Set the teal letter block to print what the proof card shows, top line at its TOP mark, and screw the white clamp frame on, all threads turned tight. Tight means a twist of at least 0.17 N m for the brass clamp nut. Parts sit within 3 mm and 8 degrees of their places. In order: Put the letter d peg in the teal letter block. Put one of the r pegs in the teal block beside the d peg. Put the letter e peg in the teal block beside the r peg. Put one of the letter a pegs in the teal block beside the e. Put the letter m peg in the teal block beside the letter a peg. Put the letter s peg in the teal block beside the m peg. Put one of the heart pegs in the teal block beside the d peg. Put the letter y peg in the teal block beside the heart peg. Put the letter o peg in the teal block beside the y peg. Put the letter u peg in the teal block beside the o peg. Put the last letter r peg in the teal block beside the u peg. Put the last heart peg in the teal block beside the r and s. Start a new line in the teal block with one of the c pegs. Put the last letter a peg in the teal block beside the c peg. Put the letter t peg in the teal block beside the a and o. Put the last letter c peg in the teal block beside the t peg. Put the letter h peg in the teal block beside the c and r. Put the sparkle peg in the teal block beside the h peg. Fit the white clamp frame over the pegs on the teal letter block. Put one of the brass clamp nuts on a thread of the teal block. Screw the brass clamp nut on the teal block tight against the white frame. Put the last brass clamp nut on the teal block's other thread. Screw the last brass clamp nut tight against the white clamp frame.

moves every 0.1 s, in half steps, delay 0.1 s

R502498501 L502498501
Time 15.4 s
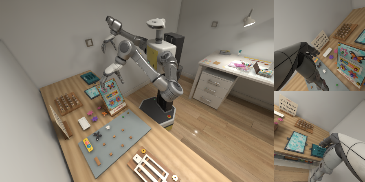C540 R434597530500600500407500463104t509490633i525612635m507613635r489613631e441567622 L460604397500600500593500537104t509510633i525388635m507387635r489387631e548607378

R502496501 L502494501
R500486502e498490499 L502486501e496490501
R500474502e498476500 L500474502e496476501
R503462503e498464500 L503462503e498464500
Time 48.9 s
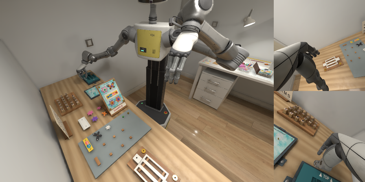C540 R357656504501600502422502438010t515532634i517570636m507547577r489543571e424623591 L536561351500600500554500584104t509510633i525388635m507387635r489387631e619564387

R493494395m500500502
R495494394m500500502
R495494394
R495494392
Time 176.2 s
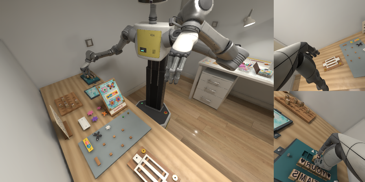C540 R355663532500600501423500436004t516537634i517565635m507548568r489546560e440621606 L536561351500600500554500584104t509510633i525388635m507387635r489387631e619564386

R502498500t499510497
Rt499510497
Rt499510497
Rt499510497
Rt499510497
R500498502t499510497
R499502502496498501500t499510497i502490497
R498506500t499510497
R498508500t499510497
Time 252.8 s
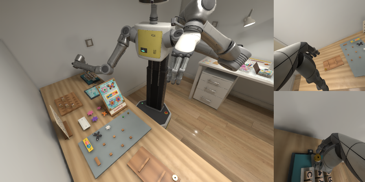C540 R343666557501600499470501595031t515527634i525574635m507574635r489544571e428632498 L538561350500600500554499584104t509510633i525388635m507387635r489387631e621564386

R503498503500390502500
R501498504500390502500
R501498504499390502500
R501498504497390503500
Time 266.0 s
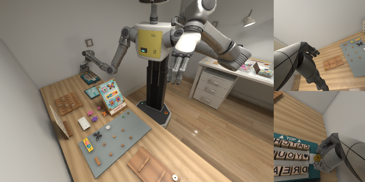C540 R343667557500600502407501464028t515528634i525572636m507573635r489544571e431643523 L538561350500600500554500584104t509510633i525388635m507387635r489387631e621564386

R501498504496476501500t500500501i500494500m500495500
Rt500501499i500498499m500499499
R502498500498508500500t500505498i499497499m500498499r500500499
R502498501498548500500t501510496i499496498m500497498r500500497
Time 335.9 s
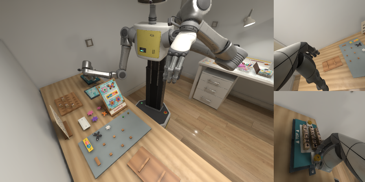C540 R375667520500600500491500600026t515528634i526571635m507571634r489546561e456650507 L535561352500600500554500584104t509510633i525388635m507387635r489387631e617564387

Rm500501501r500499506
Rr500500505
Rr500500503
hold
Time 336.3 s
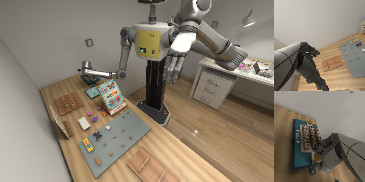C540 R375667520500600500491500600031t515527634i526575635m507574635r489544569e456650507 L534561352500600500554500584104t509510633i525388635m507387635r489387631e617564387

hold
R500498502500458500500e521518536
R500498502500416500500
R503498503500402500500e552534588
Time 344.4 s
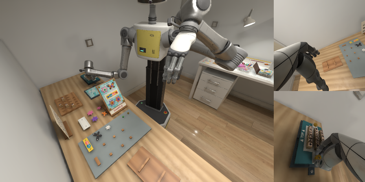C540 R375667520500600500478500598015t516535634i526563634m508569636r489547560e458652511 L534561352500600500554500584104t509510633i525388635m507387635r489387631e617564387

R504500501t501519493
Rt501518494
Rt501517494
Rt500513496i499496499m500488496
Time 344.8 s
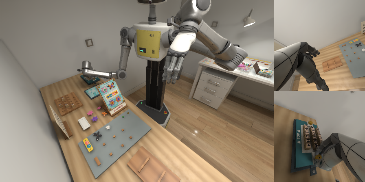C540 R374667520499600500491500600014t516535633i526563634m506569636r489547560e457650507 L534561352500600500554500584104t509510633i525388635m507387635r489387631e617564387

Rt500505499i500499500m500496499
R505498503t500499500i500501500m500501500
hold
R504498501i499500500
R502496501t500500499i499500500m500501500
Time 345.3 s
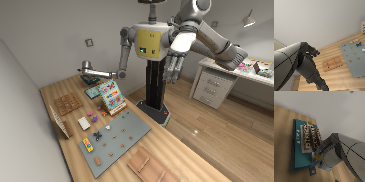C540 R375667520500600500491500600019t516533634i527566635m506571636r489547560e457650507 L534561352500600500554500584104t509510633i525388635m507387635r489387631e617564387

R500496502500494500500t500498500i499501500m500503500
R500498502500462500500t499494500i499506499m500505500r500499503e520516532
R500500502500428500500i499508499m500503499r500497506e537530567
R503500503498410500500i500507500r500497507e542534591
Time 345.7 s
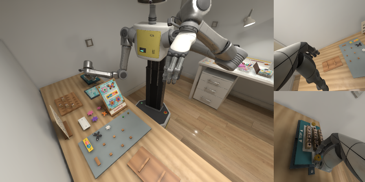C540 R375667520500600501472499596026t515529634i526570635m506574636r489546562e458652510 L534561352500600501554499584104t509510633i525388635m507387635r489387631e617564387

R503500503498408499500i500503501r500498507
R500502502498420500500
R500502502498436500500r500500503
R500502502498464500500m501501501
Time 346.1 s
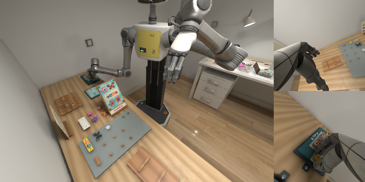C540 R375667520500600501421500562031t515527634i526575635m506574635r489543570e467658527 L535561352500600500554500584104t509510633i525388635m507387635r489387631e617564387

R499502502498488500500r500500501
Rt500500501
Ri500498500m500499500
Rt501503500i500494500m500496500
Rt501507500i500491500m500495500
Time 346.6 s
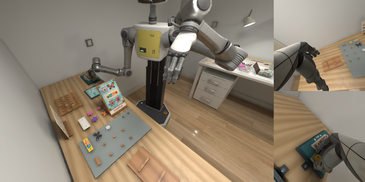C540 R375667520500600500415500553031t515527634i525575636m507574635r489543571e469658532 L535561352500600501554499584104t509510633i525388635m507387635r489387631e617564387

Rt501505500i500494500m500495500
Rt501504500i500494500m500495500
Rt500502499i500498499m500499499
Rt501510497i499495498m500495498r500500498
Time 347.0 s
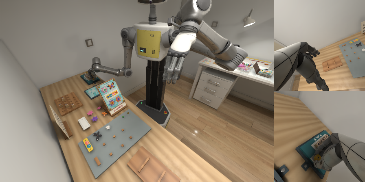C540 R375667520500600500415500553019t515532634i526566636m507569636r489543571e469658532 L534561352500600500554500584104t509510633i525388635m507387635r489387631e617564387

Rt502518494i498492497m499492496r500500497
Rt502520493i498490497m499491496r500500497
Rt501519494m500490496r500500497
Rt501515496i499492498m500492497r500500497
Rt500512497i499494498m500493498r500500497
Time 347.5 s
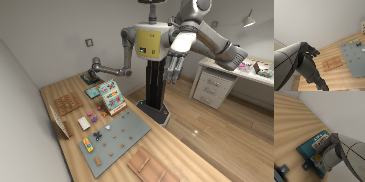C540 R375667520500600500415500553016t516534633i525565635m506568635r489544568e469658532 L534561352500600501554500584104t509510633i525388635m507387635r489387631e617564387

R500500502500502500500t500512497r500501497
R500500502500520500500t500513497r500501497e490496486
R500500502500540500500t500513496r500501497
R500502502500548500500t500513496r500501497
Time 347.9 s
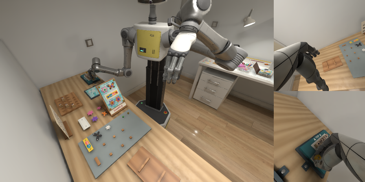C540 R375667520500600500419500559016t516534634i525565635m507568635r489544564e468658531 L534561352500600500554500584104t509510633i525388635m507387635r489387631e617564387

R500502502500550500500t500513496m500492497
R501500504500550500500t500515495i499493498m499490496r500501499
R503500503501546498500t500517495m499488495r500501499
R503500503501528498500t500518494i498493498m499487495
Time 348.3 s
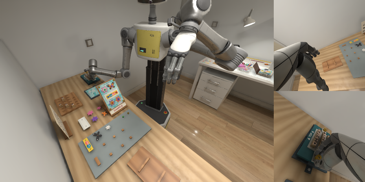C540 R375667520499600500445500584015t516535634i526564635m507570636r489545561e464656520 L534561352500600500554500584104t509510633i525388635m507387635r489387631e617564387

Rt500516494
R505500505500504500500t500516494m500486494
Rt500516494
R505500505t500515495
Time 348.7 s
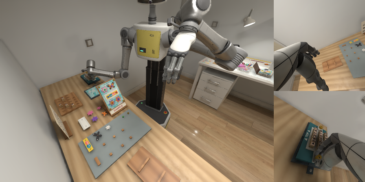C540 R375667519500600500456500590014t516536633i525563635m506570636r489546560e462654517 L534561352500600500554500584104t509510633i525388635m507387635r489387631e617564387

R505500505500504498500t500515495i499493497
R505500505500520498500t499516495
R505500505500538500500t499516494
R503500503500548500500t499516495i498494498
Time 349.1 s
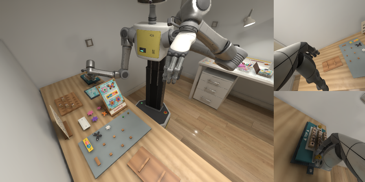C540 R375667520500600500462500593014t516536633i526563635m507570635r489546560e461654515 L534561352500600500554500584104t509510633i525388635m507387635r489387631e617564387

R505500503501546498500t500516494e474478453
R505500503501528498500t500516494
Rt500518494m499485494
R509498502500504500500t500517495
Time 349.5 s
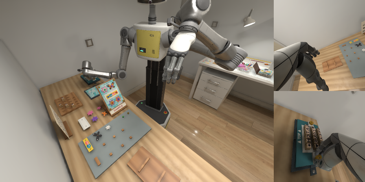C540 R374667520500600500490500599014t516536633i526562634m508570636r489546560e456650507 L534561352500600500554500584104t509510633i525388635m507387635r489387631e617564387

Rt499517495
Rt499517495
Rt499513496i499496499m498488495
Rt500504499i500499500m499496499
R507498503t500499500i500501500m501500500
R507496503m501500500
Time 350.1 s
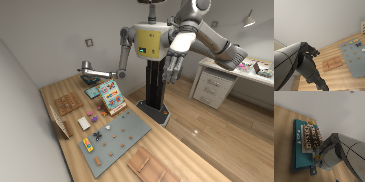C540 R374667520500600500491499600015t516535634i526563635m507571636r489546560e456650507 L534561352500600500554500584104t509510633i525388635m507387635r489387631e617564387

R507496503t500499500m500500499
R505496503i499500499m500501499
Rt500498500i499501499m500503500
Rt499493499i499507499m500506500r500499503
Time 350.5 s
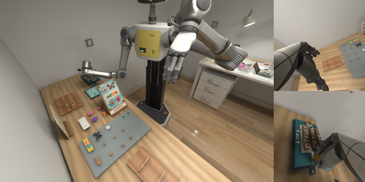C540 R375666520500600500492500600020t516533634i526567635m508573635r489546560e456650507 L534561352500600500554500584104t509510633i525388635m507387635r489387631e617564387

Rt498490500i499510500m499505500r500498506
Rt499493500i499510500m499502499r500498508
Ri500504501m499500500r500498507
Rr500499505
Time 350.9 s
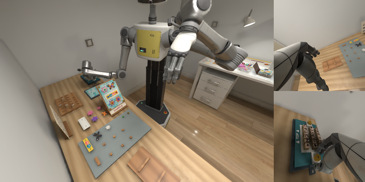C540 R375666520500600500492500600036t514525634i525577635m507577635r489544567e456650507 L534561352500600500554500584104t509510633i525388635m507387635r489387631e617564387

R499498504
Rt500500501
Rr500500501
hold
hold
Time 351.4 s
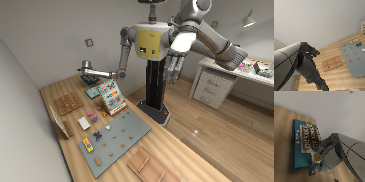C540 R375666520500600500492500600036t514524634i525577635m507577635r489543571e456650507 L534561352500600500554500584104t509510633i525388635m507387635r489387631e617564387

R500482502e495492481
R501462504500498500500e493486471
R501454504500488500500e493490481
R501452506500478500500t500499500i500501500m500501500
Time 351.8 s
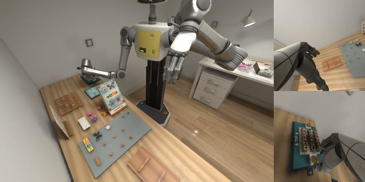C540 R375661520500600500490500599036t514524635i525577635m507577635r489543571e456649504 L534561352500600500554500584104t509510633i525388635m507387635r489387631e617564387

R506454515500470500500t499496500i500505500m500504500
R508460525500466500500t499492500i500508500m500508500e507506513
R509464531500464500500t498490500i500510500m500510500e508508515
R509466531500464500500t498489499i500511500m500511500e505510521
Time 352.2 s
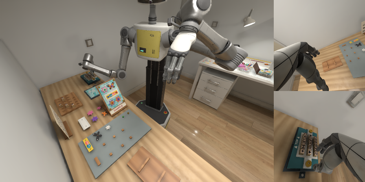C540 R376652524500600500467500594048t513519635i525583635m507583635r489543571e456649505 L534561352500600500554500584104t509510633i525388635m507387635r489387631e617564387

R510466533500464500500t499491499i500509500m500509500e506506515
R510468535500464500500e505502505
R510468535500466500500e502504508
R513468536500466500500e496504509
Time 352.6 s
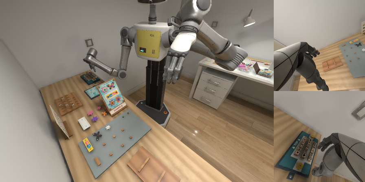C540 R378644530500600500442500582068t512509634i525593635m507593635r489543571e457651509 L534561352500600501554500584104t509510633i525388635m507387635r489387631e617564387

R511468537500464500500e490504517
R510470533502468500500
R505482521502480500500
R502494508
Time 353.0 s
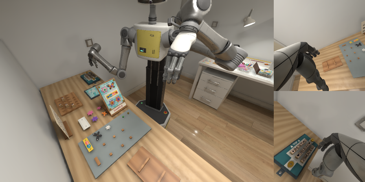C540 R381638537500600501424499565069t512509634i525593635m507594635r489543571e455652513 L534561352500600500554500584104t509510633i525388635m507387635r489387631e617564387

hold
hold
hold
hold
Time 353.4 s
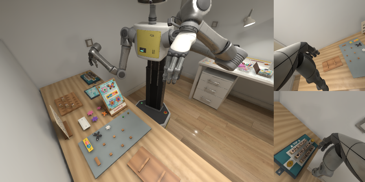C540 R381638537500600501423500564069t512509634i525593635m507594635r489543571e455652514 L534561352500600501554499584104t509510633i525388635m507387635r489387631e617564387

hold
hold
hold
hold
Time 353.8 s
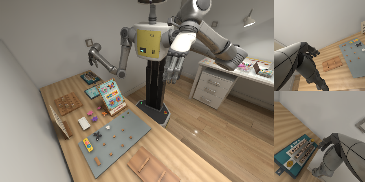C540 R381638537500600501423500564069t512509634i525593635m507594635r489543571e455652514 L534561352500600500554500584104t509510633i525388635m507387635r489387631e617564387

hold
hold
hold
hold
